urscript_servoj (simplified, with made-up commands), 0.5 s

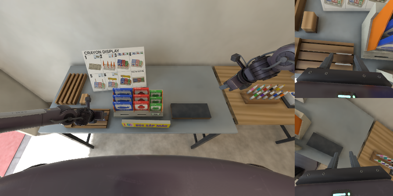R joints 74 80 -77 106 -68 -12 78, 511 -398 291, 39 0 -92, 52 -83 22, 34. L joints 69 66 -120 105 -15 -33 110, 452 307 68, 48 1 -88, 0 -100 -1, 66. Torso joints 877. Base. Head 0 57. Camera 124 0 774, 54 0 -84, 0 -100 0
right: servoj([1.2967, 1.3996, -1.3381, 1.8482, -1.1806, -0.2180, 1.3679])
right: rq_move(176)
left: servoj([1.1963, 1.1484, -2.0876, 1.8250, -0.2555, -0.5722, 1.9152])
left: rq_move(101)
set_torso([0.877])
set_base([0.000, 0.000, 0.0000])
set_head([0.0010, 0.9989])

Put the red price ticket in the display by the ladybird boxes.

right: servoj([1.2967, 1.4008, -1.3380, 1.8497, -1.1803, -0.2179, 1.3682])
left: servoj([1.1499, 1.0691, -2.0751, 1.7149, -0.2369, -0.5353, 1.9281])
set_base([0.000, 0.000, -0.0001])
